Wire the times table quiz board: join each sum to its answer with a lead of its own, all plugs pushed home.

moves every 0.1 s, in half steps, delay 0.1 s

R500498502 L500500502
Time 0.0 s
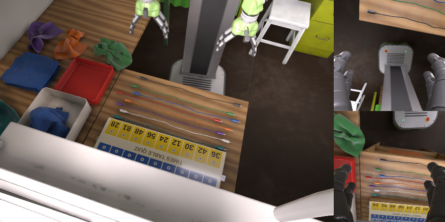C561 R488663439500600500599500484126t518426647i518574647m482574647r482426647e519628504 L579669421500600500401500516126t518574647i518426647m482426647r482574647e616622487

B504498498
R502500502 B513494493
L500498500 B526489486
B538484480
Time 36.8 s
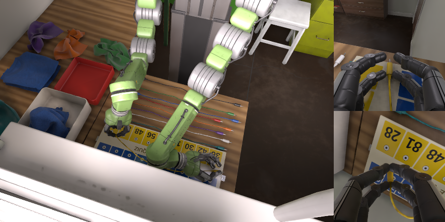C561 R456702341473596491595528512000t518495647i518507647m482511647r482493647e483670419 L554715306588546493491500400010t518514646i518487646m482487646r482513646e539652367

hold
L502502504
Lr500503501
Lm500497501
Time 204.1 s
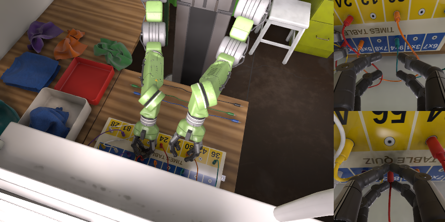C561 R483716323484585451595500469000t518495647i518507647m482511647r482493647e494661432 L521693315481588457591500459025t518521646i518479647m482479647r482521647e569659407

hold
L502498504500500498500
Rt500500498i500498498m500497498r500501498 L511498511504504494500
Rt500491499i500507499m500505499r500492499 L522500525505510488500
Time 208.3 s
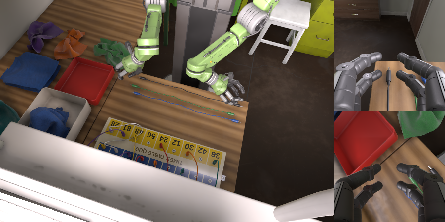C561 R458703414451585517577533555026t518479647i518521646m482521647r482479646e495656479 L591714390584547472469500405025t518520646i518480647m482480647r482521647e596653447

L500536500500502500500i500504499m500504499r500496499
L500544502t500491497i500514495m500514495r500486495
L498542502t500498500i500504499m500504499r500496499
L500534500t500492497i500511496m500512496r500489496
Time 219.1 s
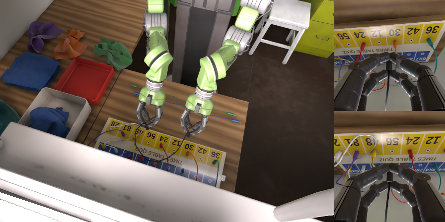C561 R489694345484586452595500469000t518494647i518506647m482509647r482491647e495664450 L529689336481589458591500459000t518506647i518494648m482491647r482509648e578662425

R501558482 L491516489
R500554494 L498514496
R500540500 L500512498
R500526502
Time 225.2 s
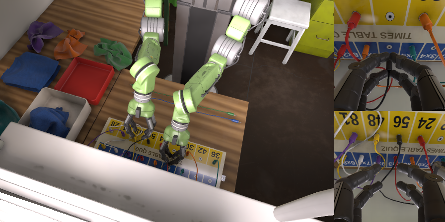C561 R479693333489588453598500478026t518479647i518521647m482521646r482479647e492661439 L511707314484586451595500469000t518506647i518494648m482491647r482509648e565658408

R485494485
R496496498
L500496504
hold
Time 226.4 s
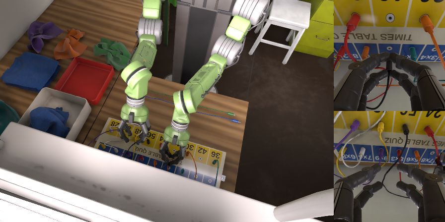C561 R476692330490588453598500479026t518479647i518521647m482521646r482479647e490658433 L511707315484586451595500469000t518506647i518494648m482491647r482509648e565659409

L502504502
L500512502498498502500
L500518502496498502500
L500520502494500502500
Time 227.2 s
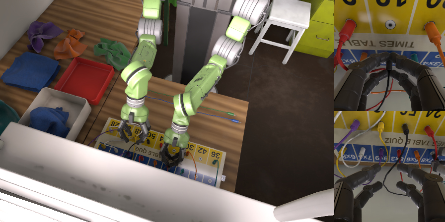C561 R476692330490588453598500479026t518479647i518521647m482521646r482479647e490658433 L511713314483584449595501469000t518506647i518494648m482491647r482509648e566660410

hold
hold
hold
L502510502
L502516504
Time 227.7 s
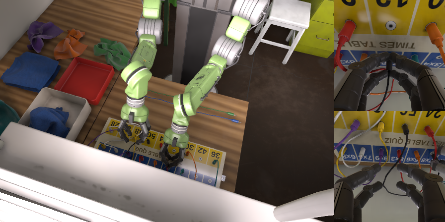C561 R476692330490588453598500479026t518479647i518521647m482521646r482479647e490658433 L511713314483584448595501469000t518506647i518494648m482491647r482508647e566661410

L502526506
L502530508
L505536510
L507540510
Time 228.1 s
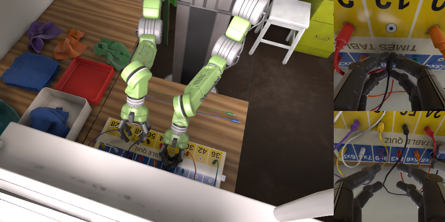C561 R476692330490588453598500479026t518479647i518521647m482521646r482479647e490658433 L510715314482583447595501469000t518506647i518494648m482491647r482508647e566661410

L504534506
L504532508
L504520506
L502508504
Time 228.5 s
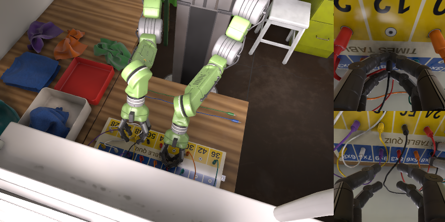C561 R476692330490588453598500479026t518479647i518521647m482521646r482479647e490658433 L511717314482582446595501469000t518506647i518494648m482491647r482508646e566661411

L502498502
L502492502
L502492502
hold
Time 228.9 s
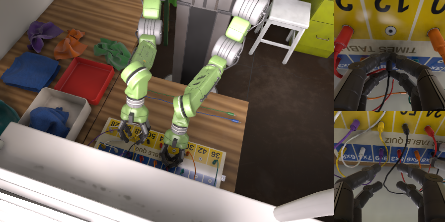C561 R476692330490588453598500479026t518479647i518521647m482521646r482479647e490658433 L511716314483584448595501469000t518506647i518494648m482491647r482508647e566661410

hold
L500494502
Lm500507497r500493497
R500498502502498502500 Lt500500499i500502498m500503498r500497498
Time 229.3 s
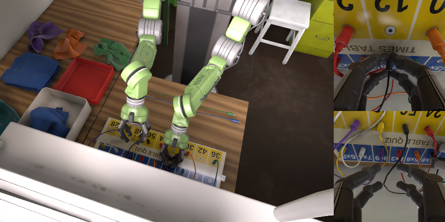C561 R476692330490588453598500479026t518479647i518521647m482521646r482479647e490658433 L511716315483584449595501469000t518506647i518494648m482491647r482508648e566661410

R500498504 Lt500508500i500492499m500494499r500506499
R500498508502498502500 Lt500514499i500486499m500489499r500512499
R501500510504498502500 L502496502t500513500i500486500m500488500r500512500
R501500512504496504500 L502492506m500492500
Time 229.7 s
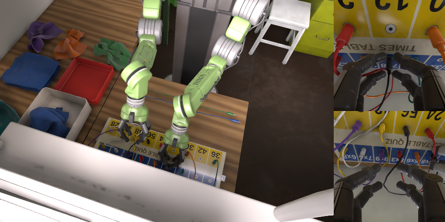C561 R476692331490589455598501481026t518479647i518521647m482521646r482479647e490658433 L511715314483584449595501469014t518516647i518486646m482484646r482516647e566661410

R501500514506494504500 L505482510
R499500522510492505500 L505466518r500501500
R498500532517488509500 L510450525
R499502550527480516500 L520438537504502496500
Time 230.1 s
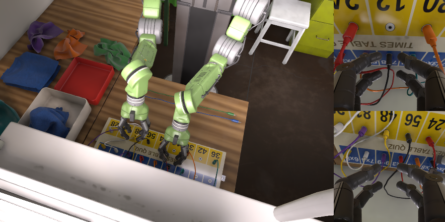C561 R476692334489591460599506486026t518479647i518521647m482521646r482479647e490658433 L511710317483584449595501469026t518521647i518479647m482479646r482521647e567661412

R498502564537472522500e506478500 L537434544505506490500e506500508
R497504578546466525500 L559440550511512481500
R497506588552462529500 L580454555514520471500
R500508590554462531500 L600474558520526463500
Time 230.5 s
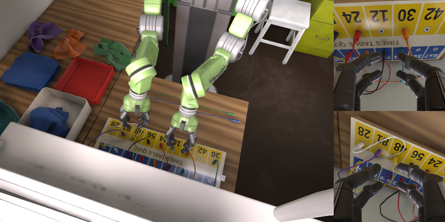C561 R474693349480596482597522510026t518479647i518521647m482521646r482479647e492654434 L521698326487588454593494463026t518521647i518479647m482479646r482521647e570662416

R502506590554460531500 L614484559525530456500
R500510590554460531500 L620490561527532452500
R500516590556460531500 L620494559527532452500
R501524588556460531500 L616500557527532452500
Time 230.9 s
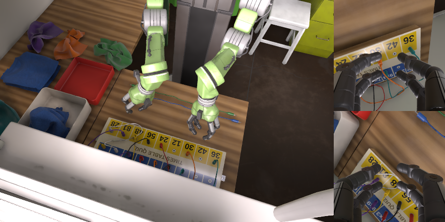C561 R473695368461592508583531546026t518479647i518521647m482521646r482479647e495651438 L544694339506595469578476442026t518521647i518479647m482479646r482521647e576660421

R503530588556460533500 L612506557525530452500
R503534588554460533500 L610512555525530452500
R503538586554460531500 L604518554525530454500
R503544582552462529500 L595524550521526459500
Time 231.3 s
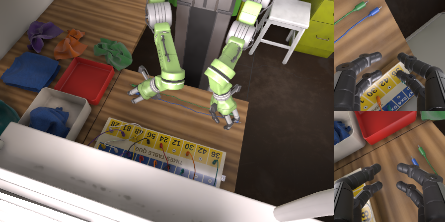C561 R473700384440576524562525575026t518479647i518521647m482521646r482479647e499648445 L564695349527594480556467424026t518521647i518479647m482479646r482521647e581657428

R505548576546466527500 L581528543518522465500
R504548566537472522500 L560530532514516473500
R501544552529478516500 L541526521509512481500
R500534536519486511500 L523518513505506490500
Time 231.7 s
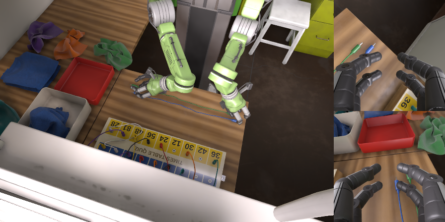C561 R473710400419552528535505593026t518479647i518521647m482521646r482479647e501651451 L582701358547587486534467412026t518521647i518479647m482479646r482521647e585657435

R501524522510494505500 L510510507
R501510510504498502500 L502502502500500498500
L500500502
R500500502
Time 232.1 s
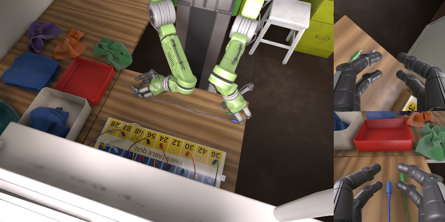C561 R473714404416546527530500595026t518479647i518521647m482521646r482479647e502653453 L585703359550586486531468411026t518521647i518479647m482479646r482521647e586658437

hold
R500502502t500503500i500497500m500498500r500503500 Le500510498
R500510502t500505500i500495500m500496500r500505500
R500522500t500505500i500495500m500496500r500505500
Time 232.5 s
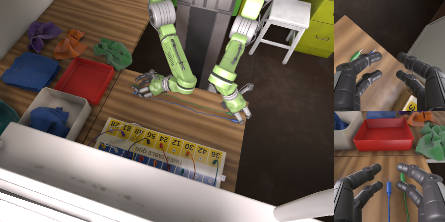C561 R473715404416547527531500595024t518480647i518520647m482520646r482480647e502653453 L585703359550585486531467411026t518521647i518479647m482479646r482521647e586658437

R500534498t500503499i500496499m500496499r500505499
R500544500t500509496i500486494m500486495r500514494
R502542500498500498500t500502499i500497499m500498499r500503499
R502536500t500506498i500491497m500492497r500509497
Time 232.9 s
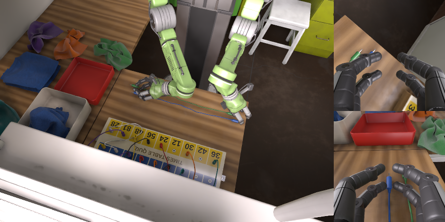C561 R473722404416546528531500595006t518488644i518510644m482511644r482490644e502657451 L585703359550585486531467411026t518521647i518479647m482479646r482521647e586659437

R500524502t500496502i500507503m500506503r500493503
R500514502t500496502
Rm500506503r500492503
R500504502i500503501
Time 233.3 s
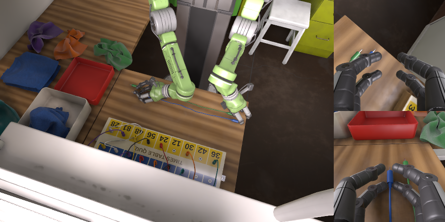C561 R474726403416547527531500595013t518486646i518514646m482513646r482487646e503659449 L585703359550585486531467411026t518521647i518479647m482479646r482521647e586659437

Rm500503501
Rm500504501r500496501
Rt500502500i500498500m500500501r500500501
Rt500505500i500496500m500497501r500503501
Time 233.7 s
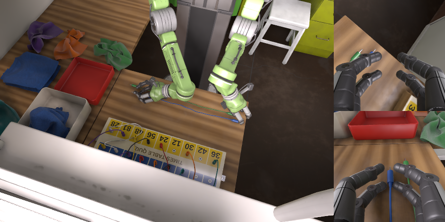C561 R474726403416547527531500595015t518485646i518515646m482514646r482487646e503659449 L585703359550585486531467411026t518521647i518479647m482479646r482521647e586659437

Ri500496500
R498504504t500505500i500496500m500496500r500504500
Rt500505500i500496500m500494500r500506500
Ri500495500
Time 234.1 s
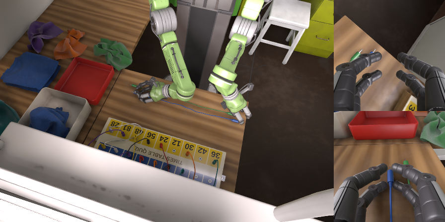C561 R474726403416547527531500595005t518491646i518511646m482513647r482489647e503659449 L585703359550586486531467411026t518521647i518479647m482479646r482521647e586659437

Rt500505500i500495500m500494499r500506499
Rt500503500i500495500m500493499r500505499
Rt500501499i500497499m500494498r500504498
Rt500502498i500495497m500492497r500506497
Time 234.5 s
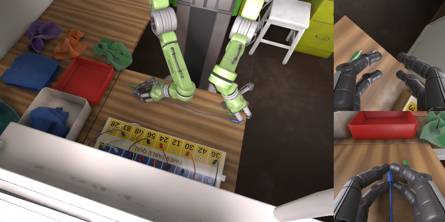C561 R474726403416547527531500595000t518494647i518508647m482512648r482493647e503659449 L585703359550586486531467411026t518521647i518479647m482479646r482521647e586659437

hold
R496500504t500504499i500495498m500491497r500506498 L498500502
R496492504t500504499
R496480502496502500500 L496500504502502498500
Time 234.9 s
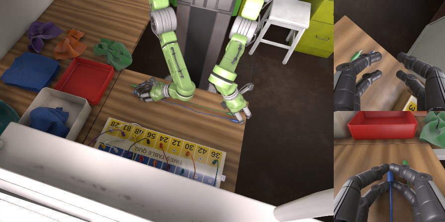C561 R474726404416547527531500595000t518494646i518507646m482511647r482493647e503659449 L585703359550585486531467411026t518521647i518479647m482479646r482521647e586659437

R498470502492506498500 L495500508502504496500
R496466504486512493500i500495498 L495502510502504496500
R492466506477520487500 L495502510502502496500
R488472507465528484500 L495502510502502496500
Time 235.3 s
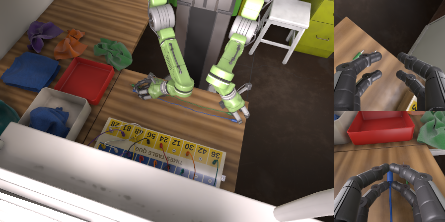C561 R473720404420553528536506593000t518494646i518507647m482511647r482493647e501657453 L584704360552584486528468410026t518521647i518479647m482479646r482521647e586659437

R487478509459534481500 L493502510502504496500
R487482509455536479500 L491504511504508492500
R487482509452536477500 L489506513507512488500
R489484509452538477500 L485508517511518479500
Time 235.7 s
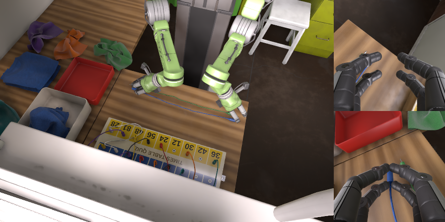C561 R471716405436572527559524577000t518494646i518507647m482511647r482493647e497657461 L582704362555582486523469408026t518521647i518479647m482479646r482521647e586659438

R489486509454538477500 L481508521514524471500
R491486509454538477500 L475510524518532461500
R491488509452538477500 L474514526521536457500
R491488509454536477500 L474518528521536457500
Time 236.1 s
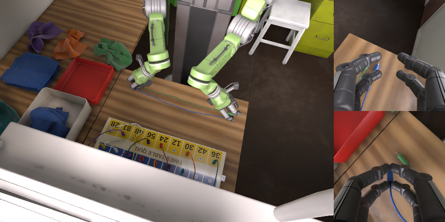C561 R469714406456589514582533547000t518494646i518507647m482511647r482493647e494659473 L578706366570569483498477403026t518521647i518479647m482479646r482521647e584658436

R492488506457534479500 L476524528521534459500
R494490506463528482500 L479528523518528465500
R496492504471522488500 L485530519514522473500
R498496502483514491500 L491526513509514485500
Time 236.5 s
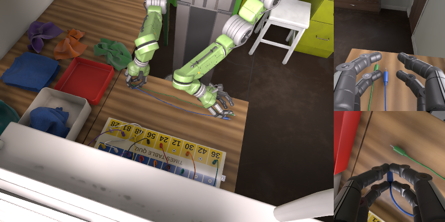C561 R468712407470595497593530520000t518494646i518507647m482511647r482493647e496662484 L574710371582552475475494403026t518521647i518479647m482479646r482521647e579657434

R500498502492508496500 L494522506504508494500
R502498502496502498500 L498512504502502498500
L500504502
R500500502
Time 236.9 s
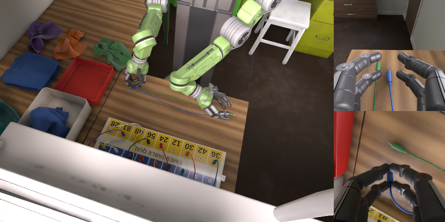C561 R468712407474596491596527511000t518494646i518507647m482511647r482493647e497662488 L572714372584547472468501405026t518521647i518479647m482479646r482521647e577658434

hold
hold
hold
L502500500
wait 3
L500510500500496500500t500494500i500505500m500505500r500494500
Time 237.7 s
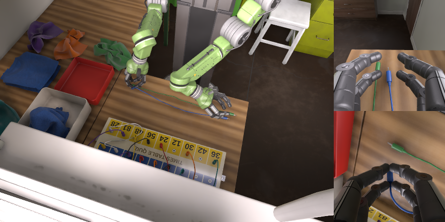C561 R468712407474596491595527512000t518494646i518507647m482511647r482493647e497662488 L572714372584547472468500405026t518521647i518479647m482479646r482521647e577658434

L498524500498492500500
L498536500498488500500i500505500
L498542500500486500500t500496499i500506498m500505499r500494498
L500540500500490500500t500500499i500501500m500501500r500499500
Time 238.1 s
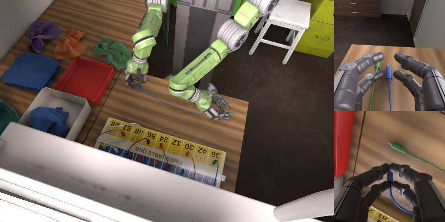C561 R468712407474596491595527512000t518494646i518507647m482511647r482493647e497662488 L572720372586546477474500403015t518515647i518484647m482483646r482516647e574660431

L500534500500496502500t500501500r500501500
L500522500
L500512502
hold
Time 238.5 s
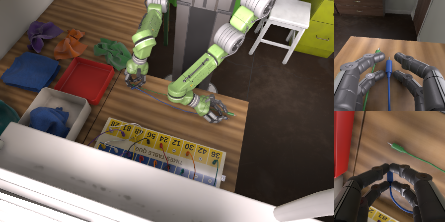C561 R468712407474596491595527512000t518494646i518507647m482511647r482493647e497662488 L572726372586546480477500403015t518516647i518485647m482484646r482515647e571662428

hold
L502504502
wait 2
Lt500497500i500503500m500502501r500498500
Lt500495500i500505500m500504500r500495500
Lt500495500i500505500
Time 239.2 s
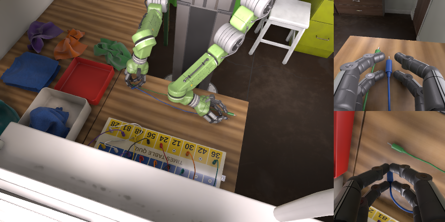C561 R468712407474596491595527512000t518494646i518507647m482511647r482493647e497662488 L572726372586547480477500403014t518515647i518485647m482484646r482515646e571662428

L502504502t500495500i500505500m500505500r500495500
Lt500495500i500505500m500506500r500494500
Lt500495500i500505500r500494500
Lt500496500i500505500m500507499r500494500
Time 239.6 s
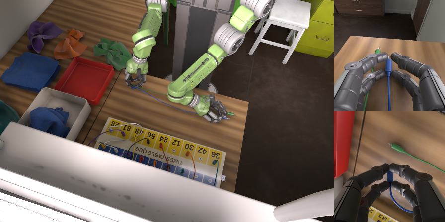C561 R468712407474596491595527512000t518494646i518507647m482511647r482493647e497662488 L572726372586547480477500403001t518508647i518491647m482485647r482511647e571662428

Lt500497500m500508499r500495500
L504502500r500498499
R506500498 L502492500498498502500t500496498i500506497m500507497r500495497
R508498498 L500478500496496504500t500495497i500507496m500508496r500493496
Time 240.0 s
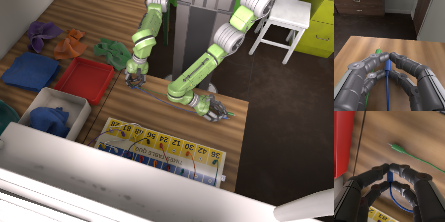C561 R468712407474596491595527512000t518494646i518507647m482511647r482493647e497662488 L572726372586547480477500403000t518506647i518493648m482487648r482507648e571662428

R508498500 L498462502493492510500r500493497
R506498502r500507497 L498456506489486517500t500495498i500508497m500507497r500492497
L498460506489484519500
R502498502 L498472504491488517500
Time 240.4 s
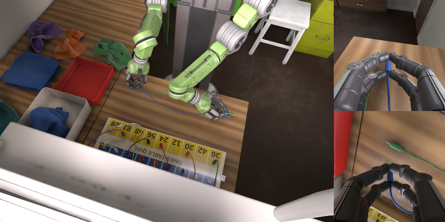C561 R469712406474596491595527512000t518494646i518507647m482511647r482493647e497662488 L571720372583552482483494402000t518506647i518493647m482488647r482507647e574660430

R502500500 L498486502495494508500
L500496502
hold
hold
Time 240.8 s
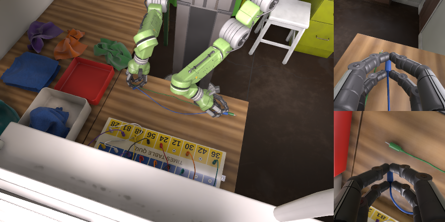C561 R470712406474596491595527512000t518494646i518507647m482511647r482493647e496662488 L571716373580558484489489401000t518506647i518494647m482488647r482507647e576659431

hold
R502494498498502500500 L502492498496494506500
R504490492496504498500 L500486492493490514500
R507482482492506496500 L499476484489484525500
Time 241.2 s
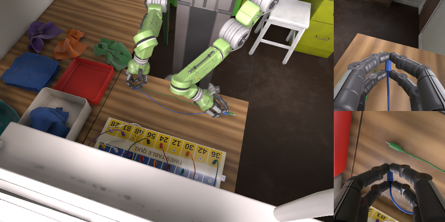C561 R470712406474596491596527511000t518494646i518507647m482511647r482493647e496662488 L571716372580559485490488401000t518506647i518494647m482488647r482507647e576659431

R510476473488508495500 L499468478484478533500
R512470465484512493500 L498460472479470541500
R514466461479514491500 L496454468477464548500
R514464459479514491500 L496452466475464552500
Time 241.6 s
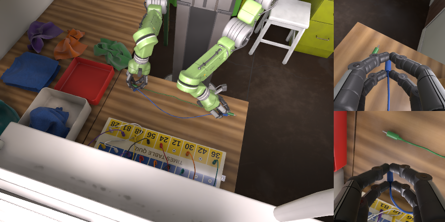C561 R471707400476596484597524503000t518494646i518507647m482511647r482493647e496662485 L570710368566574489510477403000t518506647i518494647m482488647r482507647e579658432

R514464459479512491500 L494454466473464552500
R513462457479512491500 L494456468473464552500
R516464459479514491500 L494456468475462552500
R517464457479514491500 L492456466475464552500
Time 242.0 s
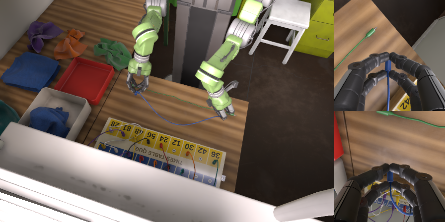C561 R474700391480594473598518491000t518494646i518507647m482511647r482493647e495663482 L568702361538592487544470416000t518506647i518494647m482488647r482507647e583660433

R521466455481512491500 L490458467475464550500
R535468446484512493500 L488462465477468546500
R552472441484512493500 L488468463479472541500
R574476429486510495500 L486474461482474537500
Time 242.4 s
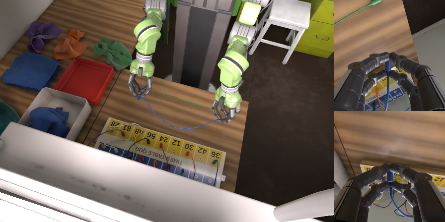C561 R479693381483591462597510479000t518494646i518507647m482511647r482493647e495664476 L565693353509597477573478435000t518506647i518494647m482488647r482506647e585663434

R589480422488506495500 L486478461484478533500
R601484416490506495500 L485480457486482529500
R603488410490506495500 L483484453488484525500
R592496404490504497500 L481490449489486521500
